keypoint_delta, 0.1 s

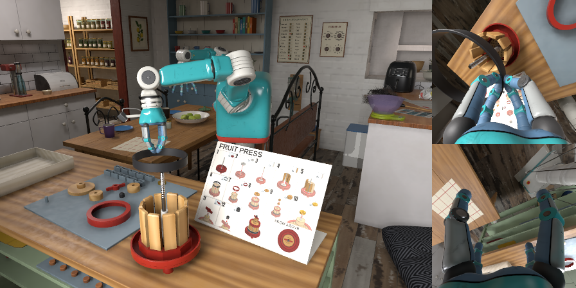R -189 314 1955, 0 100 0, -17 0 -99, 126, tips 0 -73 123, 72 0 123, 0 72 123, -72 0 123. L -185 326 936, 8 97 -22, -90 17 40, 1, tips 0 6 123, 7 0 122, 0 -8 123, -7 0 123. Base. Camera 632, 0 31 95, 100 0 0

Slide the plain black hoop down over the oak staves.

R500500500 L503545488505500495496501499t499479485i471500476m498531473r533500471 B500500500
